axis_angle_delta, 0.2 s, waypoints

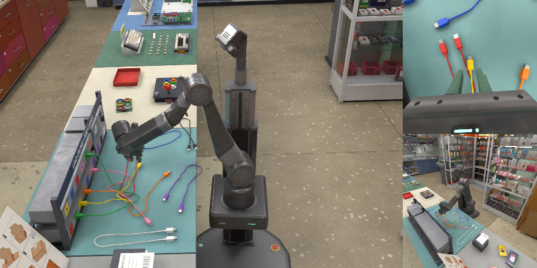R 24 -464 62, -40 6 -91, 16 99 0, 28. Base. Camera 1596 -13 1228, -83 -8 -54, -8 100 -3

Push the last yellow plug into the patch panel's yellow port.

position: -0.3 0.1 -0.6; rotation: 0.07 0.06 1.00 0.1
